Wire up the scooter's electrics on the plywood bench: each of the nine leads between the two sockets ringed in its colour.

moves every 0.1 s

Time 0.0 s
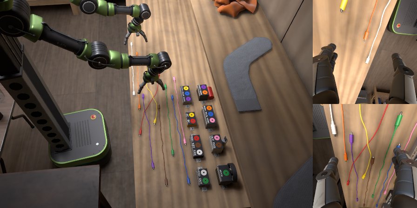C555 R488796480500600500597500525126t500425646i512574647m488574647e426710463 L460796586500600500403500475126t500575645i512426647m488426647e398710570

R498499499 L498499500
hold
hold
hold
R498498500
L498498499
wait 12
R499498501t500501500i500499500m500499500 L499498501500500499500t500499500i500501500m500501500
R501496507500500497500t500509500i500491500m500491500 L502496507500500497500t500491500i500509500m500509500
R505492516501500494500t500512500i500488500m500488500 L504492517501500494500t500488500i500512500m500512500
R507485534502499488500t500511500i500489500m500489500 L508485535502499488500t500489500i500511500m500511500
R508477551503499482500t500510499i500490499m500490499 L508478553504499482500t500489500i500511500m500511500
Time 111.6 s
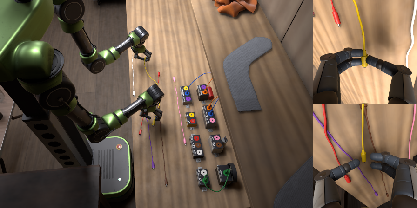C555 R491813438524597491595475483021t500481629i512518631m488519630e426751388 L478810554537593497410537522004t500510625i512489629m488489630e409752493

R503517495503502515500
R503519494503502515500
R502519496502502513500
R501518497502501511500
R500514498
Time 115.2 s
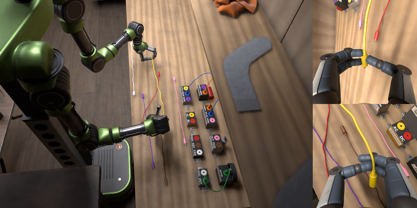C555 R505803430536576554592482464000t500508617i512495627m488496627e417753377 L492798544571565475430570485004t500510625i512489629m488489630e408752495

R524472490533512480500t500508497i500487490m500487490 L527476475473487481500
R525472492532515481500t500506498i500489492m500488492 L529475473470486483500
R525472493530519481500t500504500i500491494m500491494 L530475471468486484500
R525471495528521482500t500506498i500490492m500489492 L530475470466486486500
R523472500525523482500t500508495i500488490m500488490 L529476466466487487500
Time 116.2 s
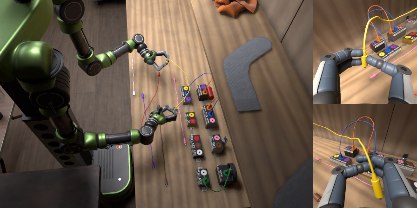C555 R524780434589509545546486413000t500512617i512491625m488491625e401752374 L516779516595512473470542414004t500510625i512489629m488489630e404753490

R514477526509524495500 L525482449469493497500
R513479525508522497500 L523483453470494499500
R510482521506517498500 L518486462475495500500
R507487515504513500500 L512490472481497501500
L506494483
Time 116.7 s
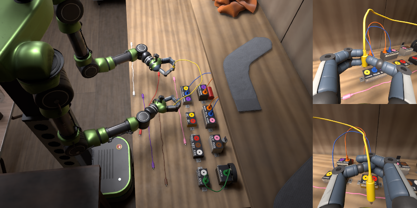C555 R529773441598502522522493403000t500512617i512491625m488491625e404753372 L524773501597503478477510403004t500510625i512489629m488489630e401753486

L502497491494499500500
hold
hold
hold
R499499500
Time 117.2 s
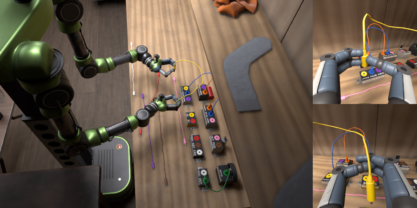C555 R530773442598503520520493402000t500512617i512491625m488491625e404753372 L524773499598502478478506403004t500510625i512489629m488489630e401753486

hold
hold
hold
R498499500
hold
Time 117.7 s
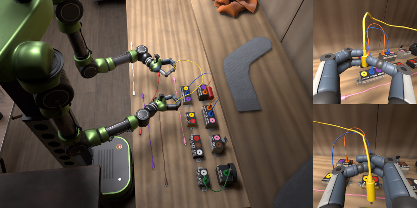C555 R530773442598503520520493402000t500512617i512491625m488491625e404753372 L524773499598502478478507403004t500510625i512489629m488489630e401753486

hold
R499499500
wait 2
R497501500500497500500 L497501502504501500500
R494504499499494500500 L493503506508502500500
R489509499498487501500 L487508514516503501500
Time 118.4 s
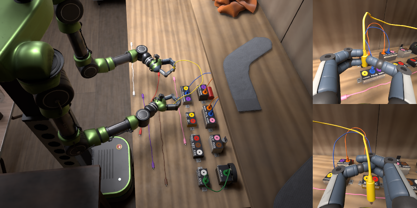C555 R529773442597503522523493403000t500512617i512491625m488491625e404753372 L524773500597503478477510403004t500510625i512489629m488489630e401753486

R484513500497481503500 L481512520523505501500
R480517500494476505500 L476516526529507502500
R477520500492472508500 L473519530533509503500
R475522500489471510500 L472521533535510505500
R474522501486471512500 L470522535536511506500
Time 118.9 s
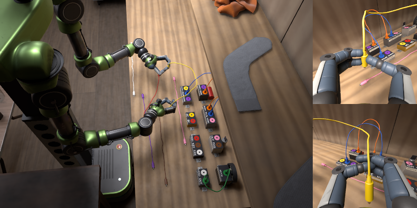C555 R522779443586512550551489415000t500512617i512491625m488491625e403753373 L515780510595515472468543416004t500510625i512489629m488489630e401753487

R474523501482472513500 L469522535536512508500
R474523502479474514500 L469522536536513509500
R474523502476476515500 L469522536535513511500
R473522502473478516500 L469522536534513512500
R473521503470481516500 L468522536533513514500
